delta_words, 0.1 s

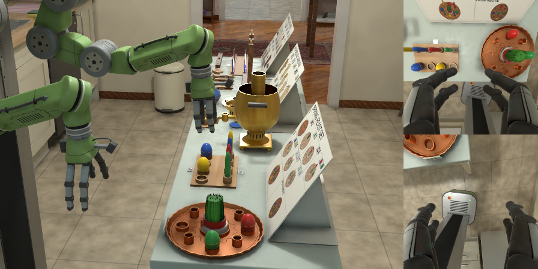R -280 668 1186, 6 100 4, -18 5 -98, 126, tips 18 -74 147, 18 74 147, -18 74 147, -18 -74 147. L 18 619 1494, 11 99 -2, -11 -1 -99, 50, tips 18 33 147, 18 -33 146, -18 -33 146, -18 33 146. Base. Camera 869, 0 40 92, 100 0 0

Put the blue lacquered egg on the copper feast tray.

R right 0i500500500m500500500 L right 2 down 15 away 53 tipaway 1 ccw 1 open 1i500500500m500500500r500500500 B500500500
